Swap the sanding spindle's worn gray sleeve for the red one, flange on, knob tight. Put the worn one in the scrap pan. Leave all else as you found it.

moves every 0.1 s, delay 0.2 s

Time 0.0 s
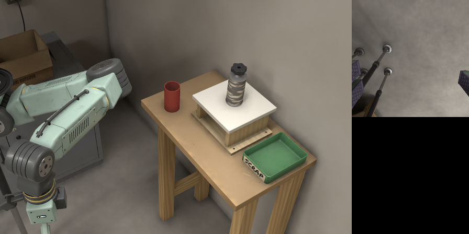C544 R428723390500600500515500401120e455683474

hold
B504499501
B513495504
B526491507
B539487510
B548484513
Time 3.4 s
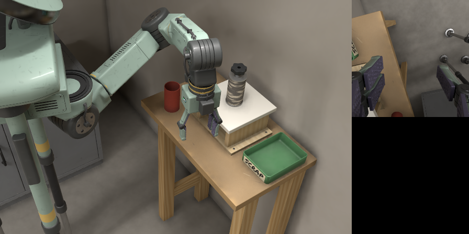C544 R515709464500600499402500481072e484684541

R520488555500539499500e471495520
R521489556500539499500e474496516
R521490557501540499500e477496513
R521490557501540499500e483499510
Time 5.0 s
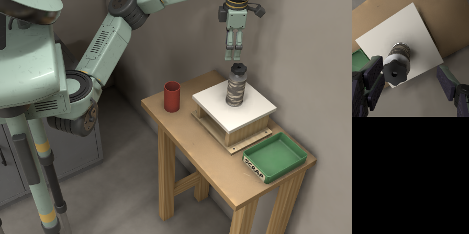C544 R540699536500600500495500600072e462679554

hold
R508508493500502500492
R515515486500505500500
R518521484500506500500
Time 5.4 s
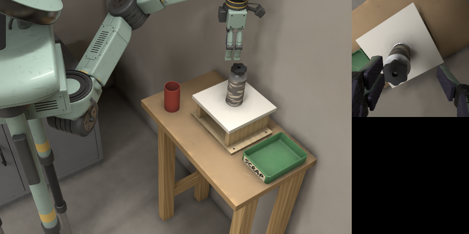C544 R541700535500600500497500600072e463680554

R515522486500505500500e511508498
R508521492
R502518497500501500473
R500511500
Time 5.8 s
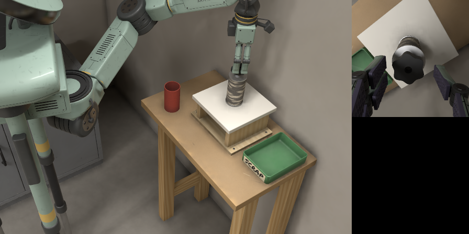C544 R548710529500600500504500600064e469684553

R500504500
hold
hold
R500500500500492500500
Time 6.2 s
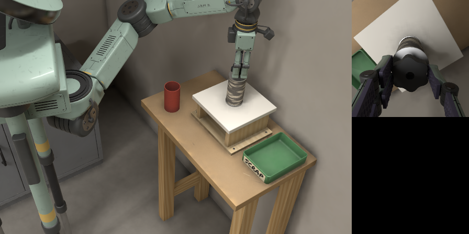C544 R548713529500600500504500600046e468686554

R500500500500482500500
R500500500500472500500e496493499
R500500499500463500500
R500500499500454500500e494488497
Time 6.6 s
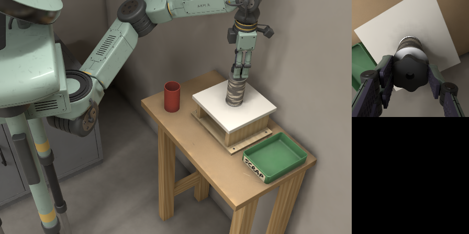C544 R548713529500600500479500598045e468684554

R500500499500446500500
R500500499500442500500e493485496
R500500499500442500500
R500500499500442500500
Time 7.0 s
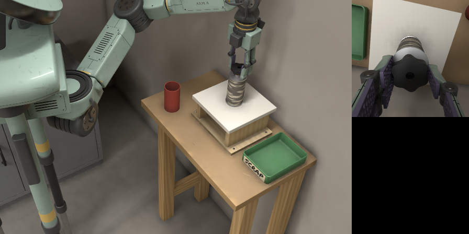C544 R548713529500600500411500545045e465679552

R501500499500443500500
R501500499500443500500e501499499
R501500500500443500500e502503500
R501500500500443501500
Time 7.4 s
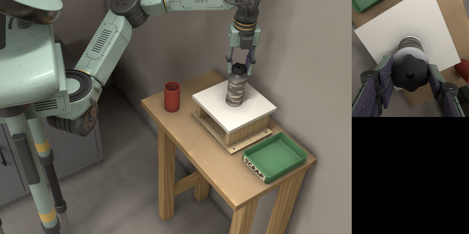C544 R548712529500600500405500470045e464676552

R501500500500442501500e502500499
R501500500500443500500
R501500500500442500500e502502500
R501500500500442500500
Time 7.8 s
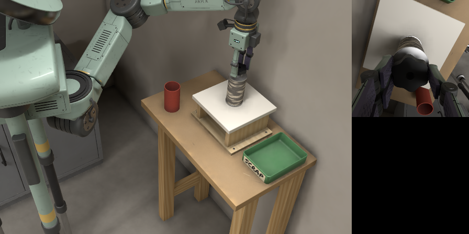C544 R548712529500600500471500404045e463676551

R501500500500442500500e502503501
R501500500500442500500
R501500500500441500500e502502501
R501500500500443500500
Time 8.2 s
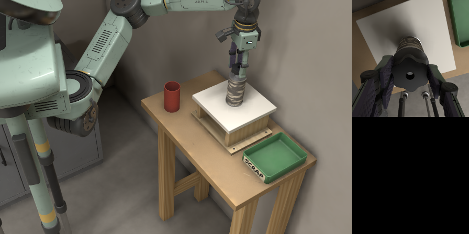C544 R548712529500600500546500411045e464676551

R500500500500442500500e501501500
R500500500500443500500
R500500500500443500500e501501500
R500500500500443500500
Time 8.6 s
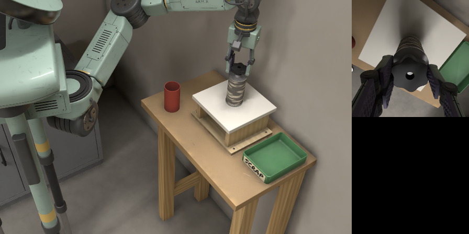C544 R548712529500600500599500490045e464676551

R500500500500444500500e500498499
R500500500500449500500e501501500
R500500500500459500500
R500500500500477500500
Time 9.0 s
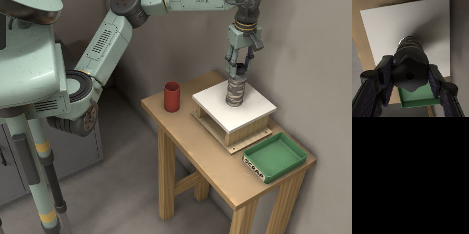C544 R548712529500600500582500558045e464676551

R500500500500492500500
hold
hold
R500500500500506500512
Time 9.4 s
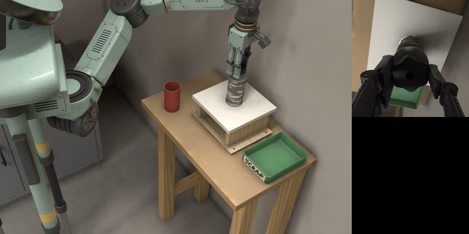C544 R548712529500600500568500574045e464675551

R500500500500514500500
R500500500500528500500
R500500500500541500500e506509503
R500501500500551500500
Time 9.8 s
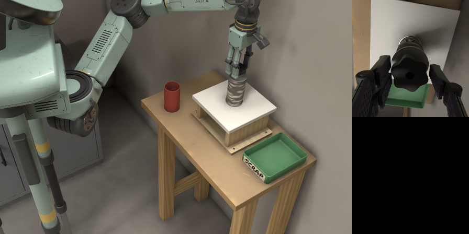C544 R548712529500600500583500556058e464678552

R500500499500555500500e506513504
R500500500500556500500
R500500500500557501500e506512502
R500501500500556501500
